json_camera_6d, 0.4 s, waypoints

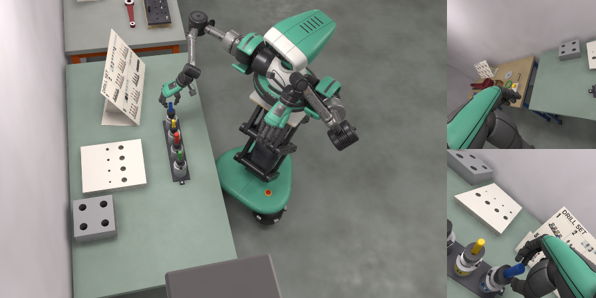R -253 -216 2030, -8 51 85, -96 18 -20, 28, tips 14 25 125, 24 68 126, 6 68 125, -9 40 62, -22 41 55. L 167 -71 1580, -8 52 85, 61 -65 45, 96, tips 15 12 123, 21 -106 124, 4 -106 125, -13 -107 122, -28 -104 102. Base. Camera 1834, 8 -52 -85
{"right": {"position": [-0.253, -0.216, 2.030], "rotation": [0.256, 0.838, -0.481, -0.964, 0.182, -0.196], "gripper": 0.028, "thumb": [0.014, 0.025, 0.125], "index": [0.024, 0.068, 0.126], "middle": [0.006, 0.068, 0.125], "ring": [-0.009, 0.040, 0.062], "little": [-0.022, 0.041, 0.055]}, "left": {"position": [0.167, -0.071, 1.580], "rotation": [-0.787, -0.556, 0.267, 0.612, -0.648, 0.453], "gripper": 0.096, "thumb": [0.015, 0.012, 0.123], "index": [0.021, -0.106, 0.124], "middle": [0.004, -0.106, 0.125], "ring": [-0.013, -0.107, 0.122], "little": [-0.028, -0.104, 0.102]}, "base": [0.000, 0.000, 0.000]}

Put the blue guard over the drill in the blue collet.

{"right": {"position": [-0.253, -0.217, 2.028], "rotation": [0.263, 0.834, -0.485, -0.962, 0.185, -0.202], "gripper": 0.030, "thumb": [0.015, 0.024, 0.125], "index": [0.024, 0.069, 0.125], "middle": [0.006, 0.069, 0.125], "ring": [-0.010, 0.041, 0.064], "little": [-0.022, 0.041, 0.058]}, "left": {"position": [0.167, -0.071, 1.580], "rotation": [-0.788, -0.554, 0.268, 0.611, -0.650, 0.452], "gripper": 0.096, "thumb": [0.015, 0.012, 0.123], "index": [0.021, -0.106, 0.124], "middle": [0.004, -0.106, 0.125], "ring": [-0.013, -0.107, 0.122], "little": [-0.028, -0.104, 0.102]}, "base": [0.000, 0.000, -0.001]}
